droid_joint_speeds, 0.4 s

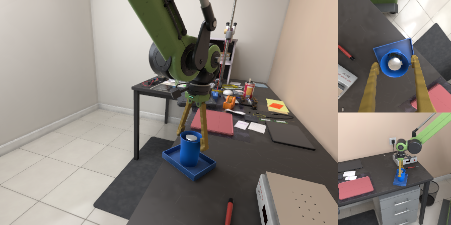R joints 72 32 136 1 90 7, 257 -649 91, -1 0 -100, 98 18 -1, 96. Torso joints 182. Camera -157 -332 385, 81 -45 -37, -46 -89 7

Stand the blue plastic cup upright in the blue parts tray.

[0.00, -0.08, -0.10, 0.00, 0.00, 0.00, 0.00, 0.000]
